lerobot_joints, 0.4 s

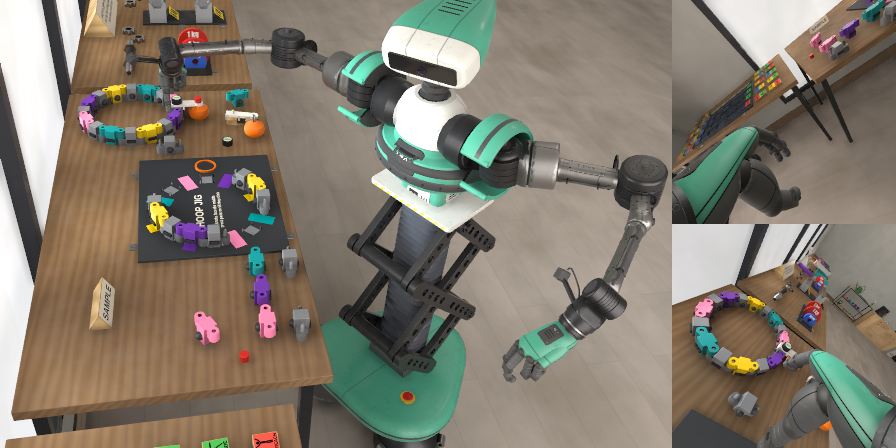R joints 98 90 -89 73 53 -100 100, 337 -733 188, 0 1 -100, -52 -86 -1, 96, tips 15 -12 123, 23 105 124, 6 106 125, -10 40 66, -22 39 60. L joints 82 123 -89 107 126 -50 -54, 307 538 137, 1 -2 -100, -91 41 -2, 44, tips 16 -17 124, 24 -76 125, 7 -77 125, -10 -40 66, -21 -39 60. Torso joints 250. Base. Camera 1256 894 1187, -57 -55 -62, -74 67 8
{"right_j1.pos": 98.1, "right_j2.pos": 90.2, "right_j3.pos": -88.7, "right_j4.pos": 73.3, "right_j5.pos": 53.2, "right_j6.pos": -100.4, "right_j7.pos": 99.8, "right_grip.pos": 100, "right_thumb_x.pos": 15.1, "right_thumb_y.pos": -12.1, "right_thumb_z.pos": 123.1, "right_index_x.pos": 23.3, "right_index_y.pos": 105.1, "right_index_z.pos": 124.4, "right_middle_x.pos": 6.2, "right_middle_y.pos": 106.2, "right_middle_z.pos": 125.3, "right_ring_x.pos": -9.7, "right_ring_y.pos": 40.3, "right_ring_z.pos": 66.3, "right_little_x.pos": -21.7, "right_little_y.pos": 39.1, "right_little_z.pos": 60.0, "left_j1.pos": 81.7, "left_j2.pos": 122.6, "left_j3.pos": -88.8, "left_j4.pos": 107.4, "left_j5.pos": 125.6, "left_j6.pos": -50.4, "left_j7.pos": -54.1, "left_grip.pos": 46, "left_thumb_x.pos": 15.6, "left_thumb_y.pos": -17.0, "left_thumb_z.pos": 124.2, "left_index_x.pos": 24.2, "left_index_y.pos": -75.7, "left_index_z.pos": 125.3, "left_middle_x.pos": 6.7, "left_middle_y.pos": -76.5, "left_middle_z.pos": 125.4, "left_ring_x.pos": -10.0, "left_ring_y.pos": -40.2, "left_ring_z.pos": 65.8, "left_little_x.pos": -21.1, "left_little_y.pos": -39.1, "left_little_z.pos": 60.0, "t1.pos": 250.0, "forward.pos": 0.0, "left.pos": 0.0, "turn_left.pos": 0.0}

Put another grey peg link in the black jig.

{"right_j1.pos": 90.8, "right_j2.pos": 89.4, "right_j3.pos": -93.1, "right_j4.pos": 72.3, "right_j5.pos": 57.3, "right_j6.pos": -91.2, "right_j7.pos": 106.0, "right_grip.pos": 69, "right_thumb_x.pos": 15.3, "right_thumb_y.pos": 6.9, "right_thumb_z.pos": 124.2, "right_index_x.pos": 24.2, "right_index_y.pos": 84.2, "right_index_z.pos": 125.5, "right_middle_x.pos": 6.1, "right_middle_y.pos": 87.7, "right_middle_z.pos": 125.3, "right_ring_x.pos": -9.7, "right_ring_y.pos": 40.5, "right_ring_z.pos": 66.5, "right_little_x.pos": -21.4, "right_little_y.pos": 39.4, "right_little_z.pos": 60.4, "left_j1.pos": 81.7, "left_j2.pos": 122.6, "left_j3.pos": -88.8, "left_j4.pos": 107.5, "left_j5.pos": 125.5, "left_j6.pos": -50.4, "left_j7.pos": -54.0, "left_grip.pos": 45, "left_thumb_x.pos": 16.1, "left_thumb_y.pos": -16.5, "left_thumb_z.pos": 124.2, "left_index_x.pos": 24.7, "left_index_y.pos": -75.5, "left_index_z.pos": 125.3, "left_middle_x.pos": 6.7, "left_middle_y.pos": -76.6, "left_middle_z.pos": 125.4, "left_ring_x.pos": -10.1, "left_ring_y.pos": -40.2, "left_ring_z.pos": 65.4, "left_little_x.pos": -20.8, "left_little_y.pos": -39.0, "left_little_z.pos": 60.0, "t1.pos": 250.0, "forward.pos": 0.0, "left.pos": 0.0, "turn_left.pos": 0.0}
